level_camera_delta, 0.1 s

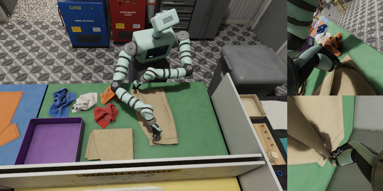R 125 1107 439, -22 75 -62, 97 14 -18, 0, tips 16 36 104, 21 47 107, 3 42 104. L -1 1084 840, 0 100 0, 99 0 13, 0, tips 12 -41 101, 17 -48 105, 3 -49 104. Base. Camera 1953, 4 81 58, 100 -5 0

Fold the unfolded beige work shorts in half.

R498504500500500501500t499515493i496484494m501498499 L494517500500502500500t505475484i499520490m501511495 B500500500
